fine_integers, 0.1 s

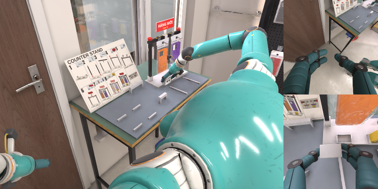R 533 -500 84, 57 -4 -82, -7 -100 0, 45, tips 0 -31 145, 12 31 147, -12 31 147. L 383 334 245, 48 -47 -74, -70 -71 0, 18, tips 0 18 145, 12 -17 147, -12 -16 147. Base. Camera -94 421 713, 56 -62 -55, -76 -65 -3
53309,-49950,8444,29785,-1107,9305,4501,0,-3124,14530,1151,3088,14686,-1152,3086,14670,38331,33359,24480,24974,-10298,9652,1764,0,1811,14499,1152,-1680,14658,-1151,-1645,14691,0,0,0

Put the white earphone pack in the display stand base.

53583,-54063,8544,29664,-1621,9268,3005,0,-2037,14308,1151,2227,14544,-1152,2225,14527,38336,33359,24479,24979,-10299,9648,1739,0,1789,14508,1151,-1625,14651,-1152,-1656,14687,0,-16,0
